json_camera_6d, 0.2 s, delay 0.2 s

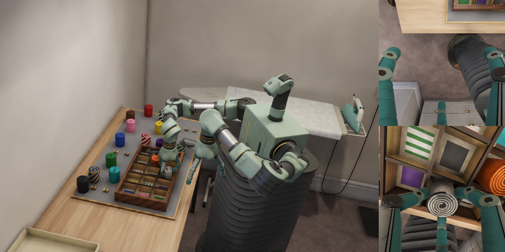R -110 216 1722, -11 83 55, 35 -49 80, 48, tips 0 -32 147, 28 16 146, -28 16 146. L 52 177 1375, -10 84 54, -32 -54 78, 142, tips 0 82 147, 71 -41 147, -71 -41 147. Base. Camera 2014, 10 -83 -54
{"right": {"position": [-0.110, 0.216, 1.722], "rotation": [-0.930, -0.280, 0.239, 0.351, -0.486, 0.800], "gripper": 0.048, "thumb": [0.000, -0.032, 0.147], "index": [0.028, 0.016, 0.146], "middle": [-0.028, 0.016, 0.146]}, "left": {"position": [0.052, 0.177, 1.375], "rotation": [-0.940, 0.097, -0.326, -0.325, -0.540, 0.777], "gripper": 0.142, "thumb": [0.000, 0.082, 0.147], "index": [0.071, -0.041, 0.147], "middle": [-0.071, -0.041, 0.147]}, "base": [0.000, 0.000, 0.000]}

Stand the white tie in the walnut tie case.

{"right": {"position": [-0.110, 0.220, 1.725], "rotation": [-0.927, -0.284, 0.245, 0.359, -0.482, 0.799], "gripper": 0.034, "thumb": [0.000, -0.027, 0.144], "index": [0.021, 0.014, 0.144], "middle": [-0.022, 0.013, 0.144]}, "left": {"position": [0.052, 0.177, 1.375], "rotation": [-0.940, 0.096, -0.326, -0.325, -0.539, 0.777], "gripper": 0.142, "thumb": [0.000, 0.082, 0.147], "index": [0.071, -0.041, 0.147], "middle": [-0.071, -0.041, 0.147]}, "base": [0.000, 0.000, 0.000]}
